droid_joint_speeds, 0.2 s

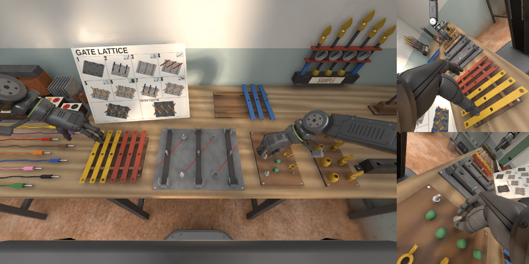R joints 80 67 -113 100 123 -44 -81, 416 -256 31, 0 0 -100, 0 100 0, 16, tips 13 25 104, 20 53 105, 6 54 105, -8 34 55, -18 33 49. L joints 102 81 -116 98 128 -68 -86, 414 361 148, 0 0 -100, 0 100 0, 81, tips 13 11 103, 20 -89 104, 5 -90 105, -8 -33 56, -18 -33 50. Torso joints 737. Base. Head 0 55. Camera 125 0 596, 57 0 -82, 0 -100 0

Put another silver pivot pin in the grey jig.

[-0.03, -0.01, 0.00, -0.02, 0.01, 0.02, -0.02, 0.86, -0.001, 0.012, -0.001, 0.002, -0.020, 0.001, 0.000, -0.018, 0.000, 0.000, 0.000, 0.000, 0.000, 0.000, 0.000, 0.00, 0.00, 0.00, 0.00, 0.00, 0.00, 0.00, 0.00, 0.000, 0.000, 0.000, 0.000, 0.000, 0.000, 0.000, 0.000, 0.000, 0.000, 0.000, 0.000, 0.000, 0.000, 0.000, 0.000, 0.000, 0.000, 0.00, 0.00, 0.00]
